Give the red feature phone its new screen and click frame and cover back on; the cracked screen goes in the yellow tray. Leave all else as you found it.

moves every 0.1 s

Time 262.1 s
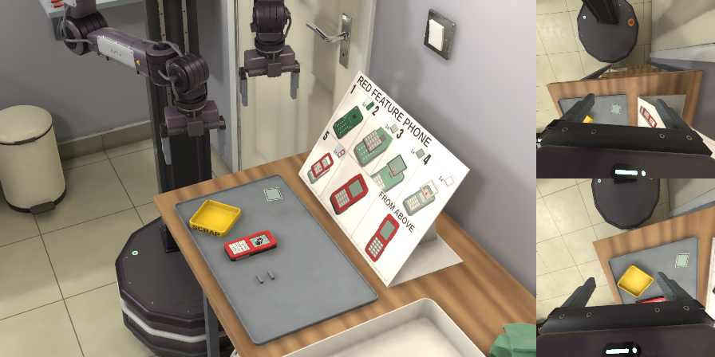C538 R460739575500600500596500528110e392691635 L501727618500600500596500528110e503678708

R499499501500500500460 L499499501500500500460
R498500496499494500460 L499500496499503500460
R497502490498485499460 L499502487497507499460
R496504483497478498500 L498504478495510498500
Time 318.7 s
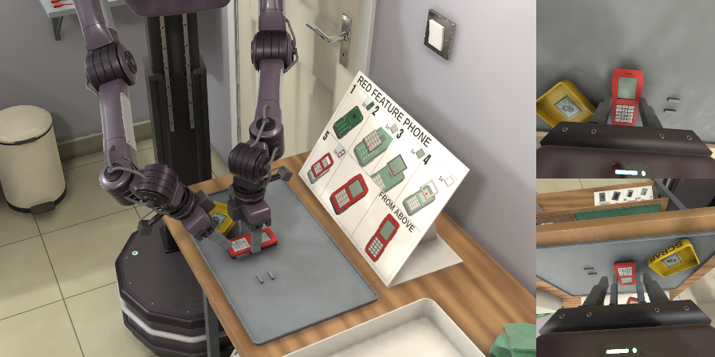C538 R477756530551582526455500589063e417689588 L492768537500600500545500411047e503697624

hold
hold
L499501501
L500504502500500500513
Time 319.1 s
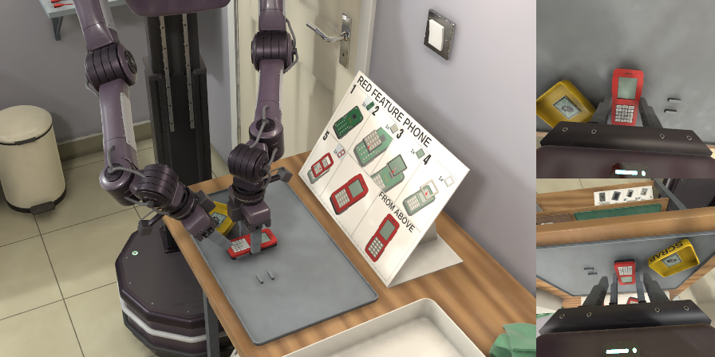C538 R477757530551582526455500589063e417689588 L492768537500600500545500411047e503697624

L500503502
hold
L500499501
hold
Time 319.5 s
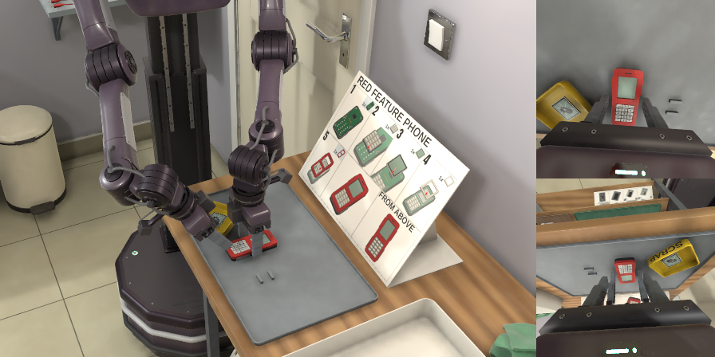C538 R477757530551582526455500589063e417689588 L492769537500600500545500411060e503697624

hold
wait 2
L500494501
L500486501
L500475501497500499500
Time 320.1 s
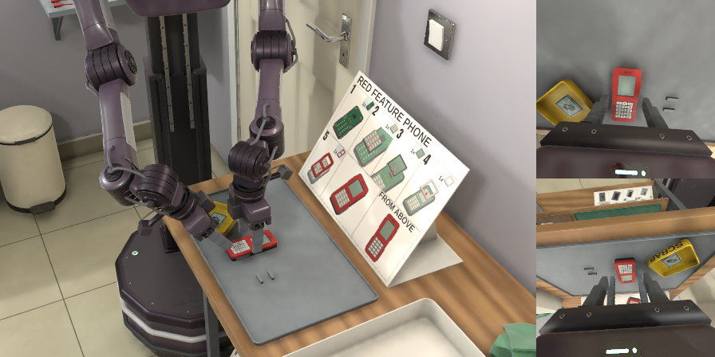C538 R477757530551582526455500589063e417689588 L492765537500600500545500411060e503697624

L500465501495500498500
L501455499492500498500
L501452498489500497500
L501461499491500498500
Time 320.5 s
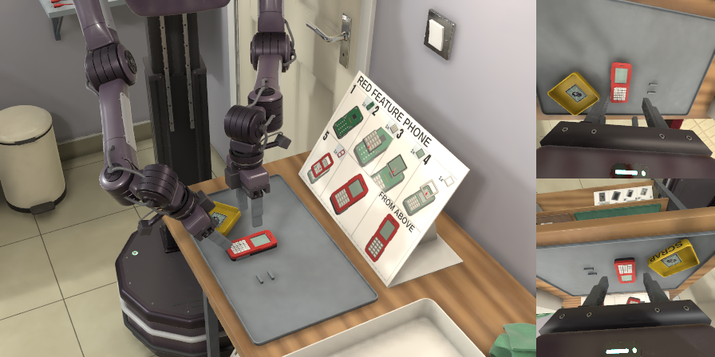C538 R477756530551582526455500589063e417689588 L492747536504599486545486412060e502701631

L500474500495500499500
L500487500
hold
hold
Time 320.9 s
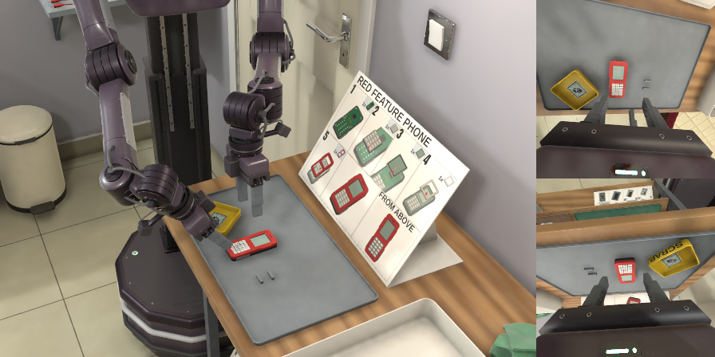C538 R477757530551582526455500589063e417689588 L492742536505599484545483412060e501701632

L500499501
R498498502
R488496499e498500498
R477493495
R467490492
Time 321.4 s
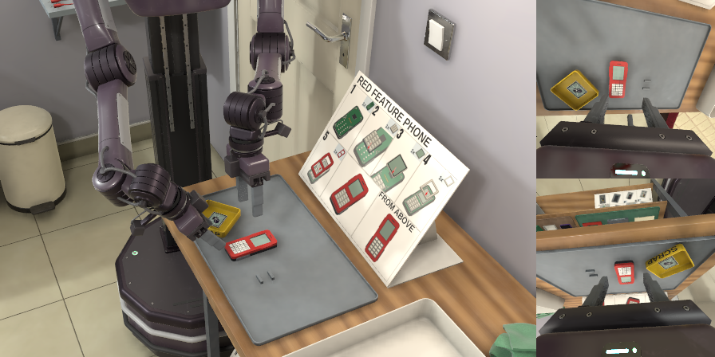C538 R472755528551582526455500589063e416689588 L492742536505599484545483412060e501702632

R462488491e489495490
R468490493e494496494
R478493496e499496496
R489495500
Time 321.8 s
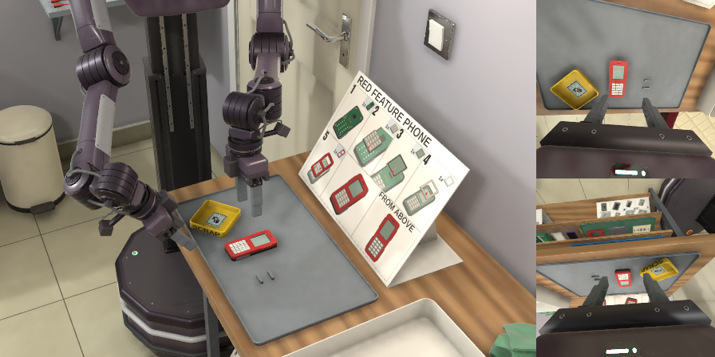C538 R459752524552582525456500590063e414688585 L492742535505599484545483412060e501701632

hold
hold
hold
hold
